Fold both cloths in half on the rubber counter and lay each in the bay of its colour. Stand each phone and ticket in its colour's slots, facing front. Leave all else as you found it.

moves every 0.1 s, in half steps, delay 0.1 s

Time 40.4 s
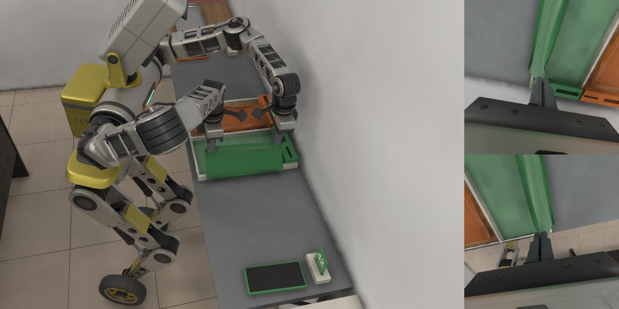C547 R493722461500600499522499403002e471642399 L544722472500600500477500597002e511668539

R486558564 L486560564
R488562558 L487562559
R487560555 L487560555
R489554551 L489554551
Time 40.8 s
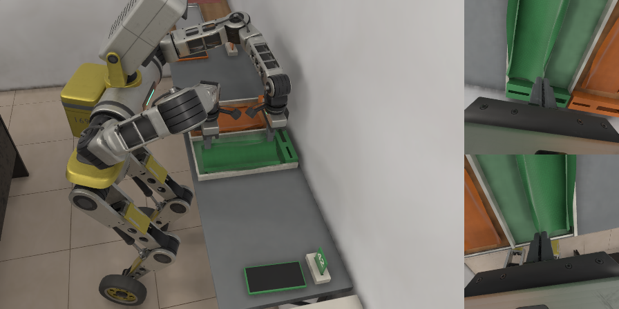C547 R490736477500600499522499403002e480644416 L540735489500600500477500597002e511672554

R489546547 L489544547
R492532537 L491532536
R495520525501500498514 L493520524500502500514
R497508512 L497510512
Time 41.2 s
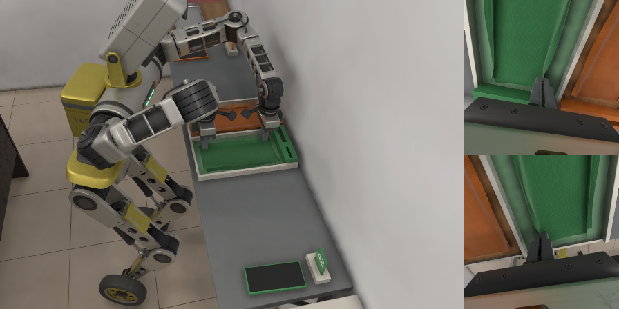C547 R487746487500600499522499403002e485648429 L538745499500600500477500597002e509677564

R499502506 L500502507
L500500504
R498498503 L498498503
R498498503 L500498504
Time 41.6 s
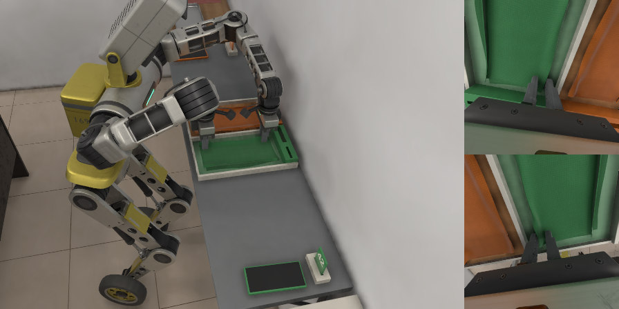C547 R487747489501600500522500403016e485649431 L538747501500600500478500598016e509677565

R499496506 L499496506
R498484511 L497484510
R498466511 L498466511e492476507
R499444502 L501442503e492470502
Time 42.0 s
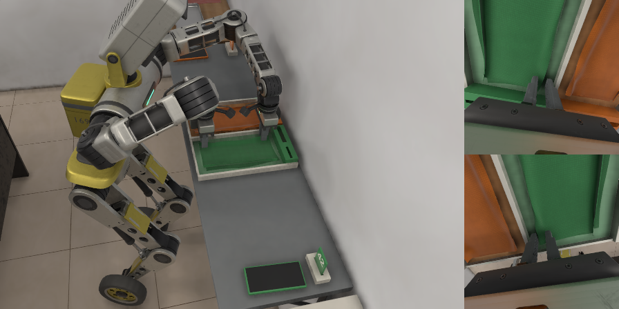C547 R487745491500600500522500403016e485648432 L537745502500600500478500598016e508676567

R502426489 L502426489e494464490
R506420473 L504420472e500466477
R509424461 L509424461e504468461
R507444465 L508444466
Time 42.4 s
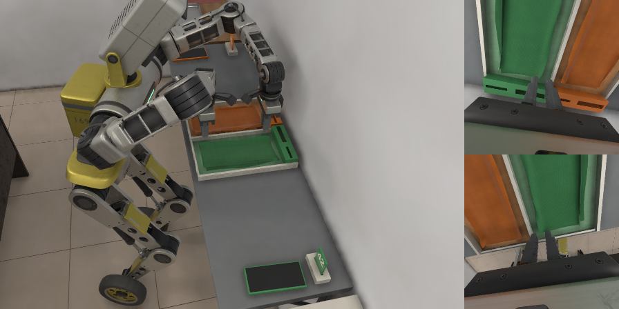C547 R487730489501600500522500403016e480643424 L538730500500600499478501598016e507669565

R504464477 L505464475
R503482490499500502500 L503484490
hold
L500500500
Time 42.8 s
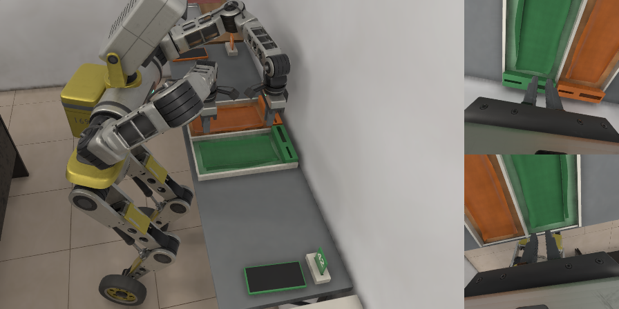C547 R488721483500600500522500403016e477641416 L539722495500600500478500598016e507665560

hold
B500500501
B499500509
B499500524
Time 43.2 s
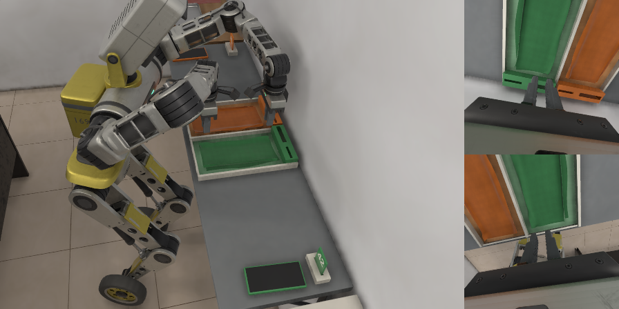C547 R488721483500600500523500403016e477641417 L539722495500600500478500597016e507665560

B498500541
L501500503 B497500554
R499500502 L500500504500498500500 B496500563
R499500502 B496500567
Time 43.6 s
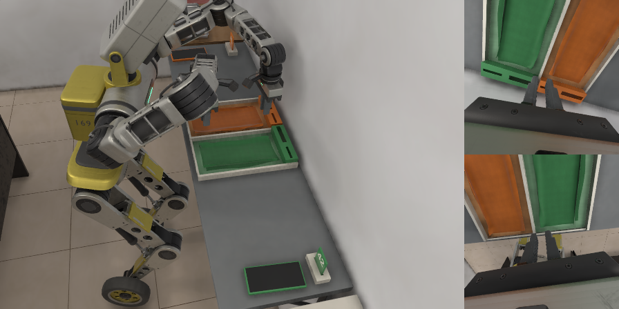C547 R487722493500600500535500406016e484641424 L536722511500600500465500594016e498665569

B496500567
B497499561
B497499550
B498500536
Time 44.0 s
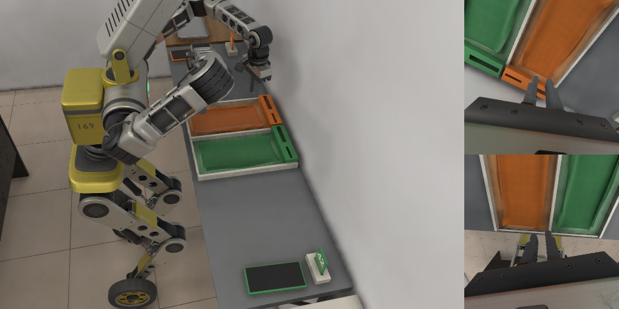C547 R483722506500600500553500415016e493641438 L527722533500600500447500585016e478665583

L501500498 B499500520
L501500498
R502500497 L502500497
hold
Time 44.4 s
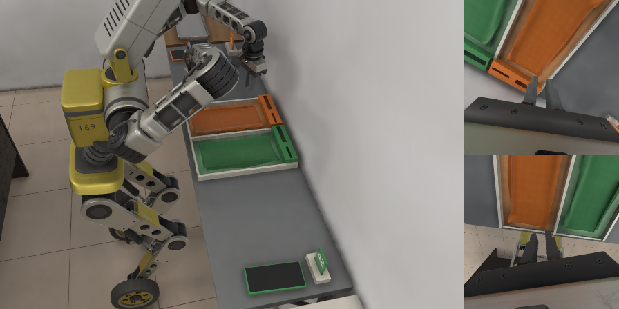C547 R481722509500600500557500418016e496641443 L524722538500600500443500582016e470665587

R500500500 L500500500
hold
hold
R507500488500500500540 L497500510500492500540
R516498472500502500540 L493498521500482500540
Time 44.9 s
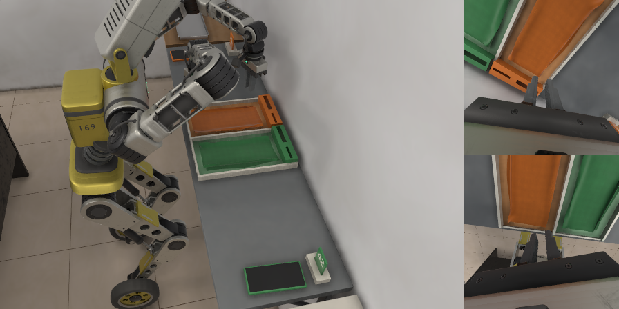C547 R482722509500600500557500418016e496641443 L524722538500600500443500582016e471665587

R531498451500504500540 L487498539500470500537
R542498432500506500518 L480498555500458500500
R549496419500508500500 L476498567500448500500
R553496413500508500500 L474496570500442500500
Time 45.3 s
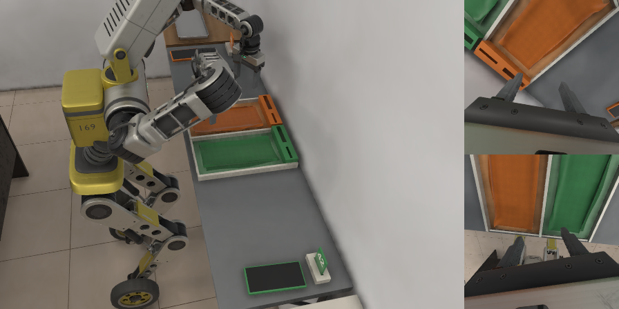C547 R489721496500600500554500416074e497642431 L521721548500600500423500564074e466665592

R553496408500506500500 L474496570500442500500
R556496407499506497500e481520401 L475496571499442497500e446498538
R556496407501508491500e470520404 L475496571499444490500
R555496409503508488500e464526406 L475496568499444486500
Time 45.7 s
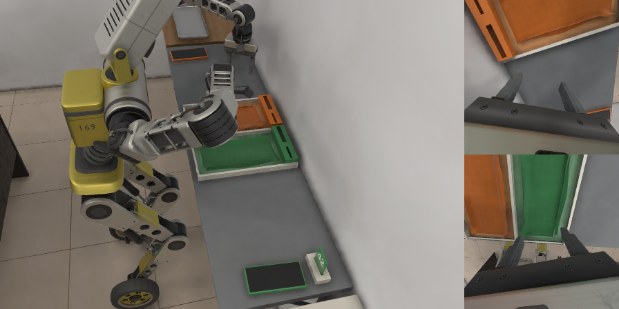C547 R499720479500600501550501413074e495646409 L516720562502600499405502530074e454666602

R555496409503508483500 L475498568498446483500
R556496407504508481500 L476496569497446482500
R556496407505508480500 L475496568498446480500
R557496406505508480500e452576415 L476496567498446480500
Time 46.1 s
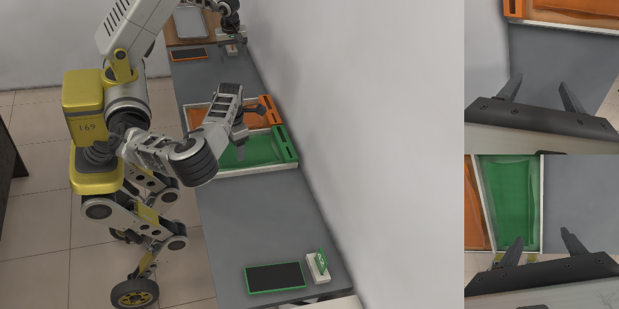C547 R513720457513599504544498410074e487654388 L510719579516599501403516483074e439669610

R558496407503508479500e452584424 L476496567494446478500
R558496407504508477500e449588436 L477498568491448476500
R557496408507508476500 L477498568487450474500
R557496406507508476500 L476496567487450474500
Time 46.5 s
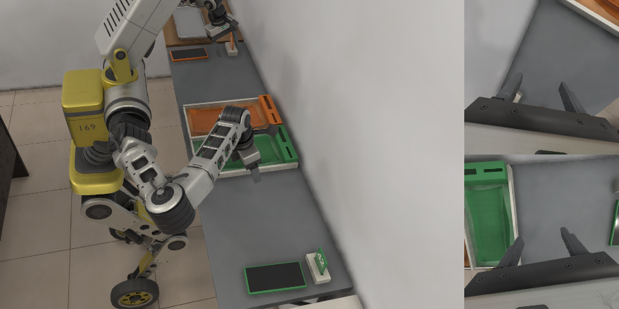C547 R525719437529595508539496408074e476672371 L504719593532595505421529446074e422677616

R558494404507508476500 L477496565485450473500
R558494407508508474500 L478498566483452474500
R558500407508508474500 L484504567481454473500
R557506408508506474500 L491510568479454472500
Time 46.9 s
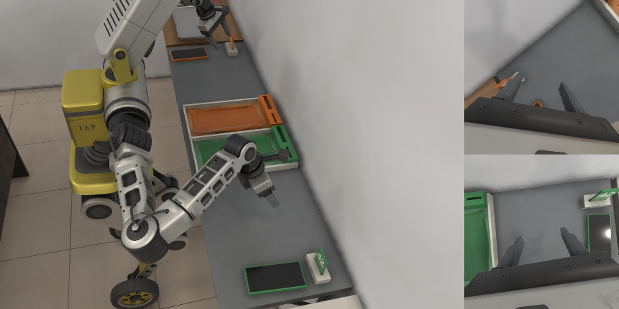C547 R535718419544589511533496406074e463689363 L500718606546588508449534421074e406688617

R556512407508506474500 L496516567476456473500
R555518409509508475500e462550499 L502520565473458471500
R554522411509506475500e469544501 L504522565473460471500e464536486
R555522412509506475500e476534502 L503522566473460471500
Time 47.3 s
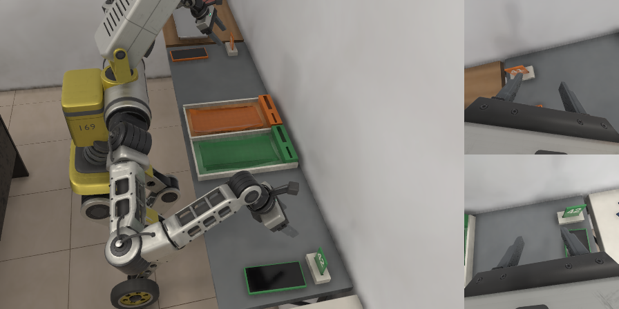C547 R547721399560579515528497404074e453701361 L499721620561579511485524404074e395696614

R550522418509506480500 L504520562475462472500
R544516428508506482500 L503518555477468475500
R530512448506504485500e494496499 L501514538485478482500
R518506469503502490500 L500508523490486490500
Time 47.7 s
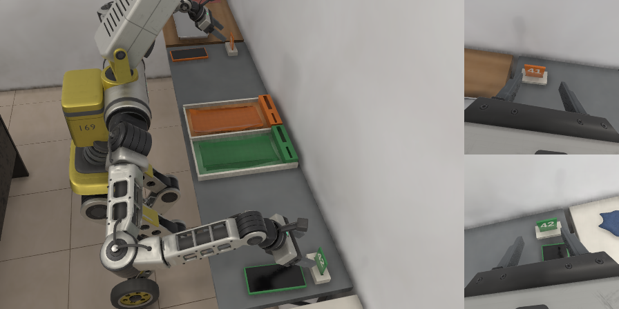C547 R558726381571568517524500403074e449706362 L500726634572567515516505401074e390701612

R510502487 L500502512496492495500
hold
hold
hold
R506504501 L506506501
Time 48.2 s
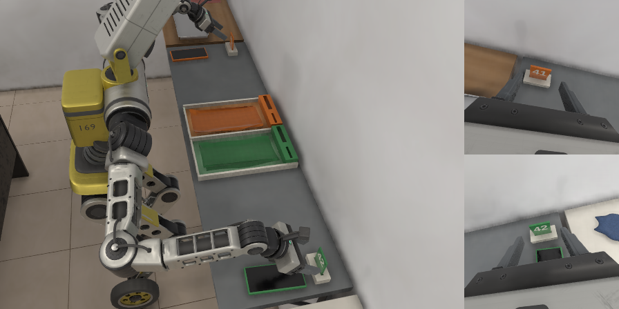C547 R561727377574565518523500403074e449705362 L500727637575564517523500403074e389702611

R516512505 L516514505
R526522508e515470497 L527522509
R531528511e526464499 L533526510500502500500
R535528511e534464501 L537528512
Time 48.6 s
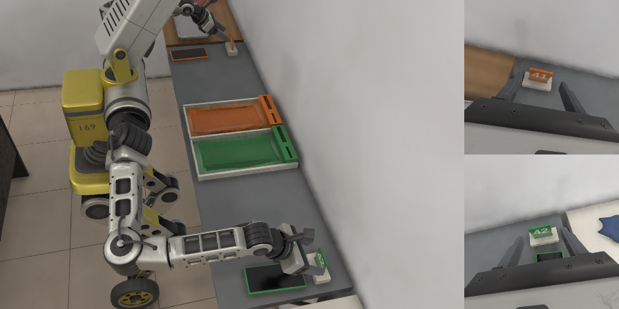C547 R565730378574565518523500403074e451701361 L504730638575564517523500403074e392700613

R533526510e533468503 L534528513
R526522508 L526522510
R516514505 L516514505
R508506502 L508506502
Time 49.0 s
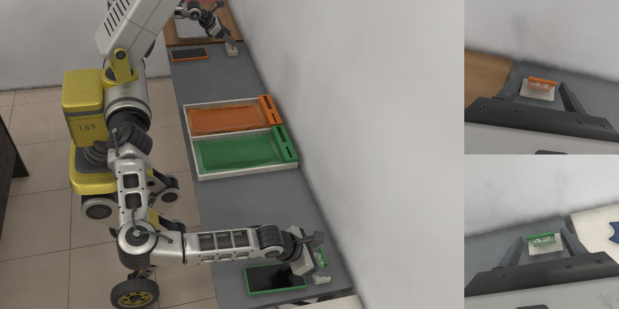C547 R571735380574565518523500403074e458695362 L510735641575564517522500402074e399695615

hold
hold
R499500502501500498460 L500498500500500500460
R500500500501500498460 L500498500500500500460
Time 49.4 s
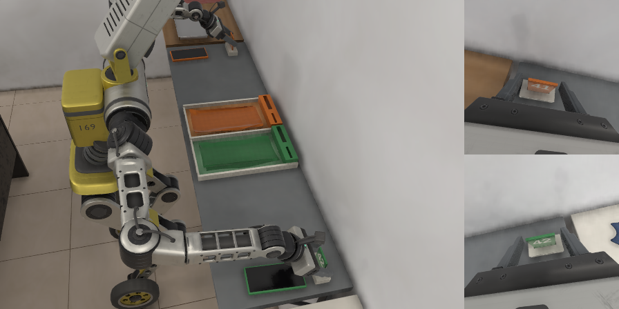C547 R572736380574564518523500403074e459694362 L511736641575564517522500402074e400694615

R500500500500500500460 L500500500500500500460
R500500500499500502460 L500500500500500500490
R500498500500498500490 L500498500500500500490
R500490500500500500490 L500490500500500500490
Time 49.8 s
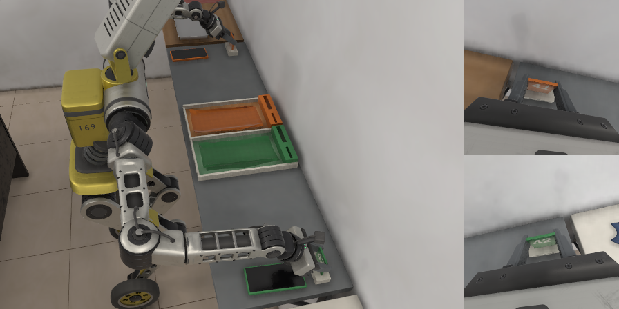C547 R572736380574564518523500403049e459694362 L511736641575564517522500402049e400694615

R500478500500500500490 L500480500
R500466500 L500466500
R500458500 L501456498
R500464500 L501464498
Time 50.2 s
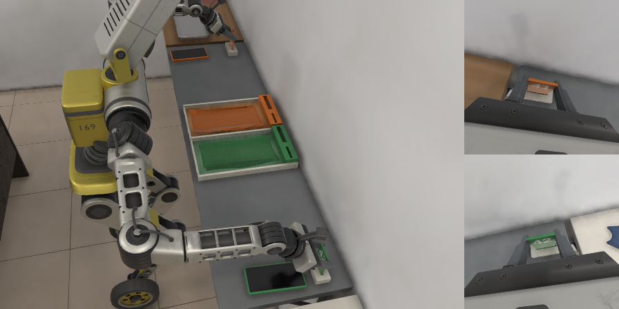C547 R572730380574564518523500403049e459694362 L511730641575564517522500402049e400694615

R500476500 L500478500
R500488500 L500488500
R500496500
hold
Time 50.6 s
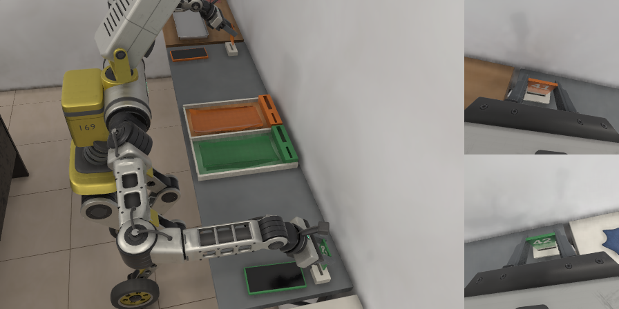C547 R571726381574564518523500403049e459694362 L511726641575564517522500402049e400694615

hold
R498494511 L504494489
R497488526 L510486471
R494480547501500498500 L518478444
R492474567 L525474420501500498500
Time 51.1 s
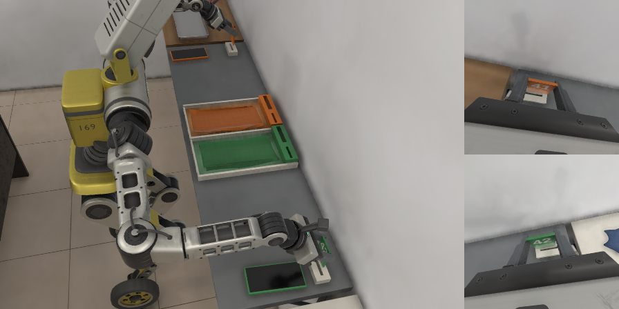C547 R571724383574564518523500403049e459693362 L512724638575564517522500402049e400693615

R489478579 L529478406
R490486586 L532488401
R491494587 L534496397
R491496587 L535498395
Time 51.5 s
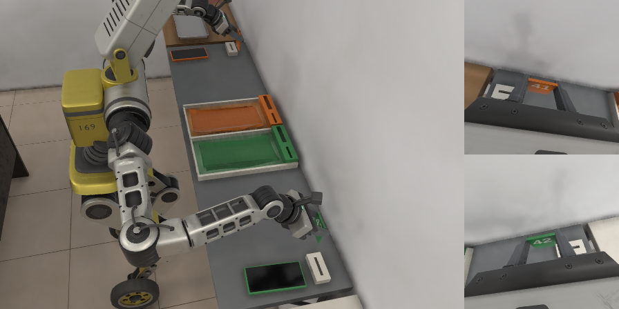C547 R569720397575564518523500403049e461692363 L517720621575564517522500402049e405690616

R490500589 L535498395
R490500589 L534500397
R490500589 L534500397
R490498589 L534500397
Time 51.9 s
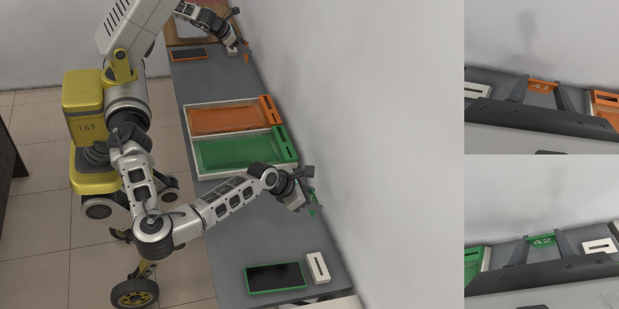C547 R567720419575564518523500403049e468687365 L526720596575564517522500402049e419683617

R490498589 L533500394e592460477
R490500589 L533500394e595458467
R490500589 L534498397
R490500589 L534500397
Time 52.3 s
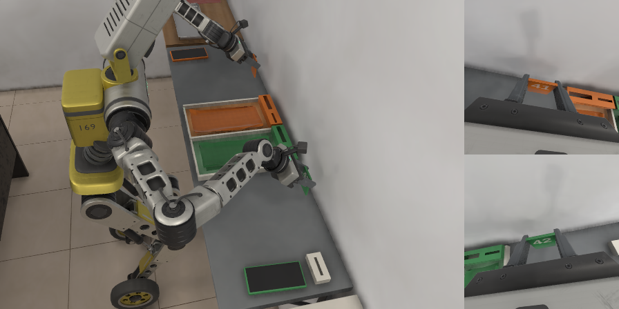C547 R565719436575564518523500403049e479682371 L532720576575564517522500402049e439675612

R490498589e558468552 L534500397e593476443
R491500587e557468558 L534498397e589478433
R490500586e556474562 L532498396e583484428
R490502586e553480568 L532502396e579490423
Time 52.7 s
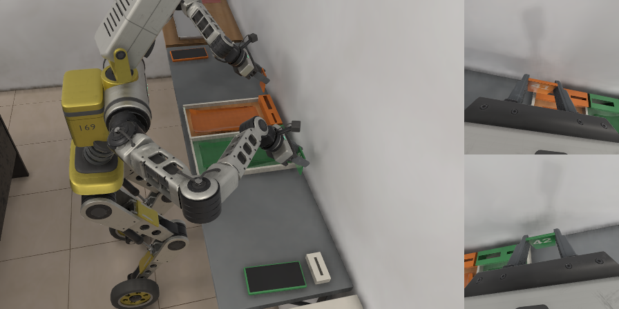C547 R563719457575564518523500403049e492675382 L541720550575564517522500402049e459669599

R491508585e550484570 L534504400e572496419
R493514577 L533510406e562502420
R493520556 L524518426e546508436
R496522535 L515526451
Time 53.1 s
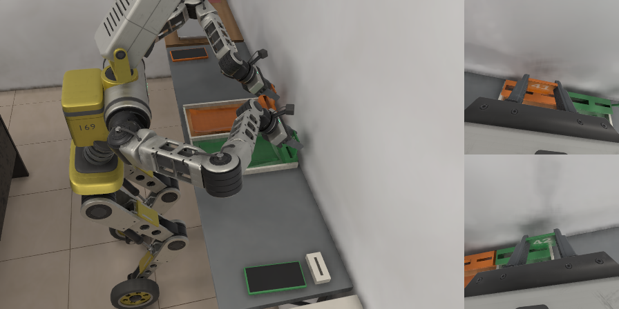C547 R561721474575564518523500403049e503672397 L547720531575564517522500403049e475668582

R497520517 L509522475
R500514504 L504516493
L500508500
hold
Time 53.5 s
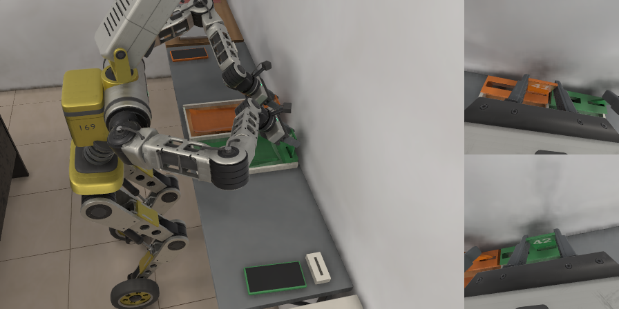C547 R560725480575564518523500403049e506673401 L550725522575564517522500402049e480671576

hold
R498500499499502497500 L500502500
R496502500
R497506501 L500504500
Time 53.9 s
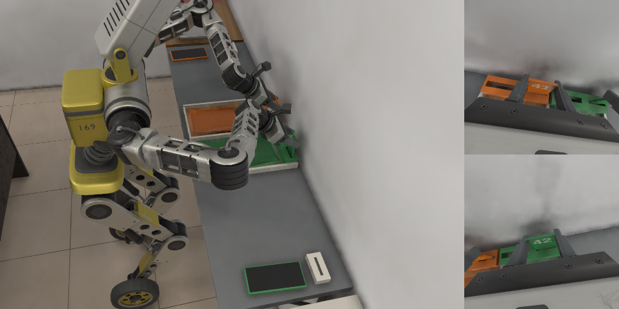C547 R560725480575564518523500403049e506673401 L550726522575564517522500402049e480671576

R498506499 L500506500
R500508500 L498508499
R500510500 L498508499
R500510500 L500508500
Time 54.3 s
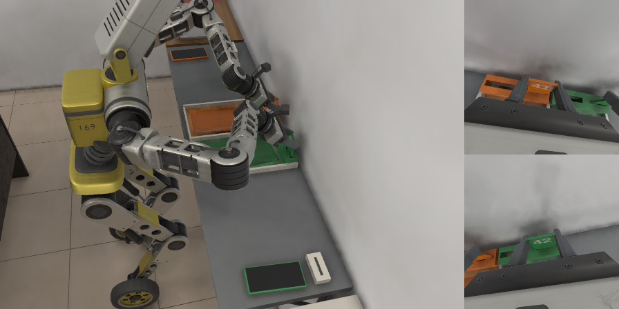C547 R560727480576563517522500403049e506674402 L550727522575564517522500402049e480672576

R500508500 L500508500
hold
L500502500
R500500500
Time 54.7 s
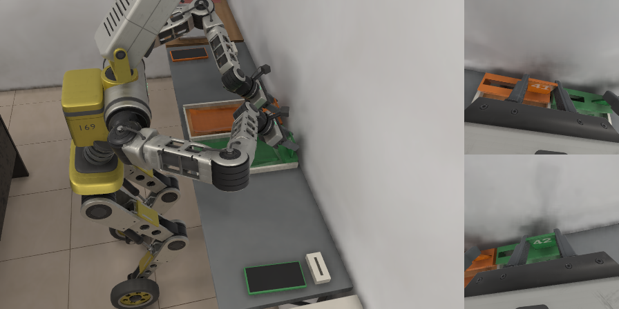C547 R560728480576563517523500403049e506675402 L550729522575564517522500402049e481673576

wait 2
R500506500 L500506500
R500514500 L500514500
R500524500 L500524500
R500528500 L500528500
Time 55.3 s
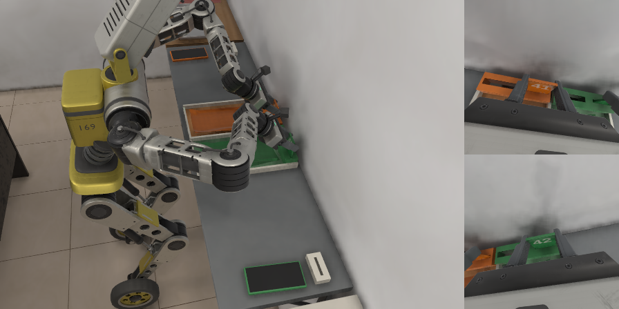C547 R560729480576563517523500403049e507676402 L550730522575564517522500402049e481674576

R500524500 L500524500
R500516500500500500517 L500514500501500498517
L500508500
L500502500500500500500
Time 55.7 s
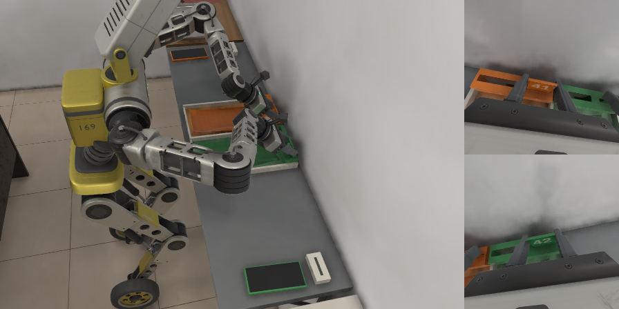C547 R560734480576563517522500403050e508679402 L550735522575564517522500402051e482677575

R500500500 L500500500
R498498499 L498498499
R490492497499500502500 L488490497499500502500
R479482493498500503500e492480493 L474476497e492478507
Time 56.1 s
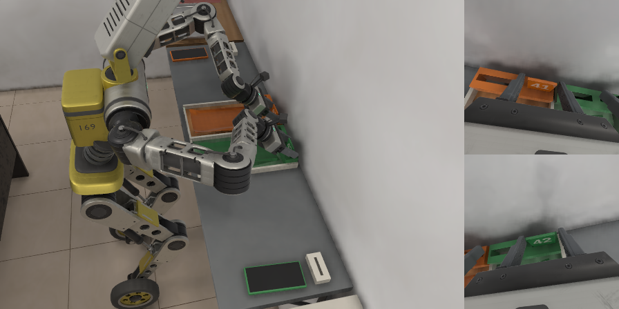C547 R560735480576563517522500403066e508679402 L550735522575564517522500402066e482677575

R465468485498500508500 L454462504498498508500e482464515
R457458471496500514500 L439452518496498514500
R461456455495500520500 L435450541497500521500
R471460437494500527500 L437454561494500527500
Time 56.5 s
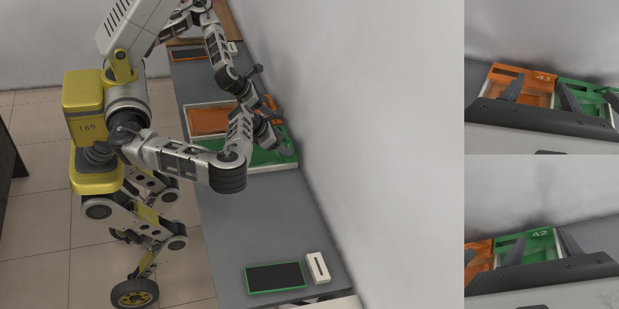C547 R553729476572568516523500403066e504674398 L541728523571568517523500403066e478670579

R477464427492500530500 L441464575492500530500
R482468423492500530532 L442476582494500531532
R486480420494500531500 L444490590494500531500e424500567
R491492416494500531500 L448500595494500531500e423506562
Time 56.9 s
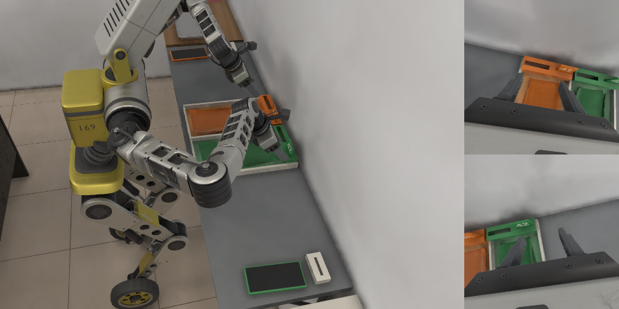C547 R547721462557582513523499403077e494671386 L528720538556582513523500403086e464667595

R492500414494500531500 L449506597493500533500
R492502414492502530500 L449506597493498533500
R493506413492502530500e475506479 L450504596494498531500
R494506414492500530500 L450504596494500531500
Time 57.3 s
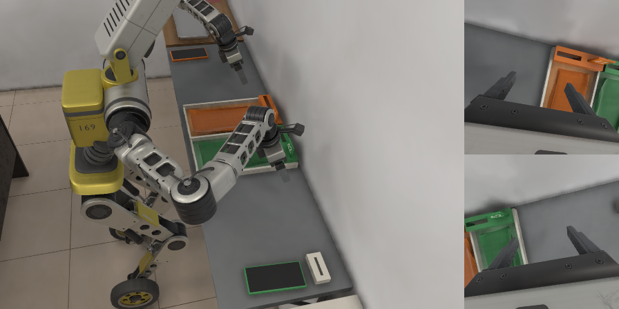C547 R545720445539592509523500403098e487674378 L518720556538592509522500403098e447670607

R495506412492500530500 L450506596494500531500
R493506413491500532500 L450506596494500531500
R493506413492500530500 L450506596494500531500
R493506413492502530500 L450504596494500531500
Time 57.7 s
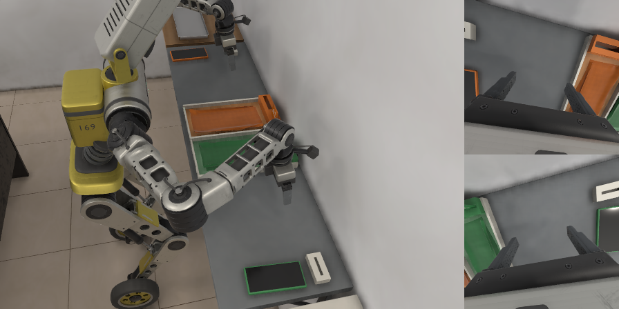C547 R544721426517598504523500403098e483676374 L507721577517599504523500403098e435675613

R494508414492502530500 L450504596494500531500e473508507
R496510415492500530500 L450506596494500531500e479502504
R497516417492500530500 L451510594494500531500
R499526421492500530500 L453518593496500530500
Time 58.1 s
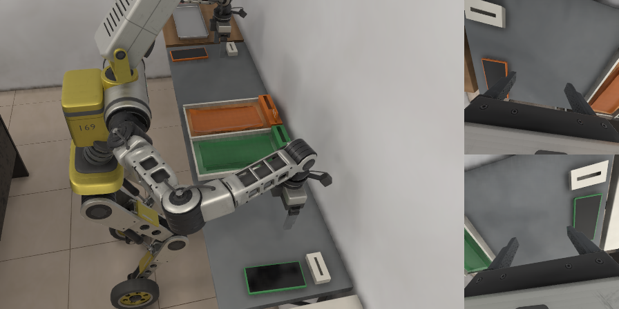C547 R543722408494600499522500403098e483677374 L495722598494600498522499403098e429678615

R503538423492500530500 L458534589496500530500
R506544425490500529500e534498529 L463546585496498530500
R504544429491500527500e539504532 L468552581495500529500
R505538436492500526500 L472548574496500528500
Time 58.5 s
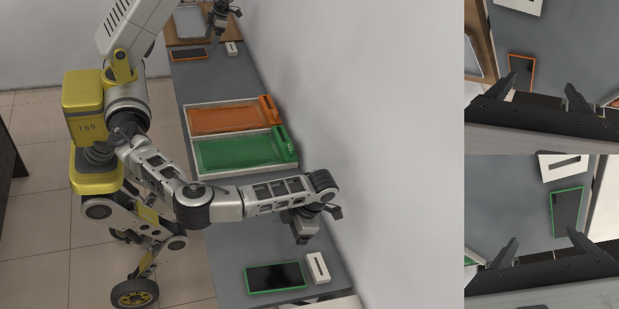C547 R543730388469595493522500403098e489677379 L484729619469595492523499403098e430680615

R505530452494500519500 L478536554498500520500
R503520471496500511500 L488524532500500512500
R501508487 L495512516
hold
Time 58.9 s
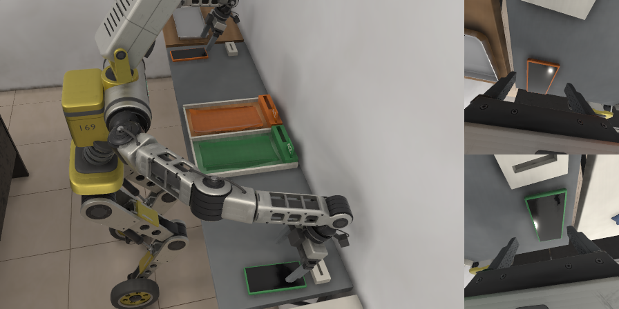C547 R543737378455589490522500402098e496680385 L480737631455589489523499403098e436682614

hold
hold
hold
R499504490500504500500 L487506495
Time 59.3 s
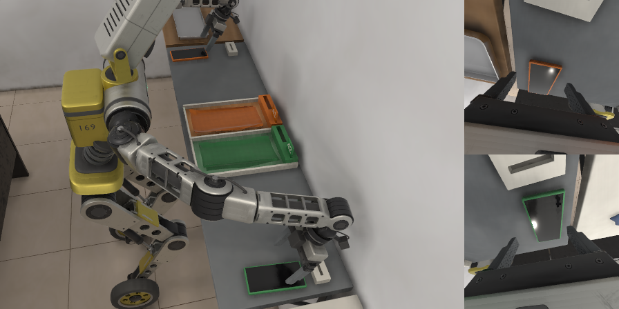C547 R544737377455589489522500403098e497681385 L479737632455588489523500403098e437682614

R497512482500508500500 L472516489500496500500
R495526481500508500500 L459526483500494500500
R497538485500506500500 L453532482499494502500
R501540491 L466534487
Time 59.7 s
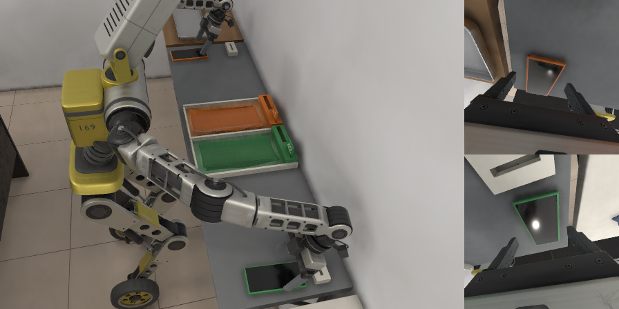C547 R543740374454589491518500402098e497682385 L474740630455589489525501403098e430684616

R502534497 L485534494498496499500
R502524501500500500500 L497526498
R500514500 L498516499500500500500
R500506500
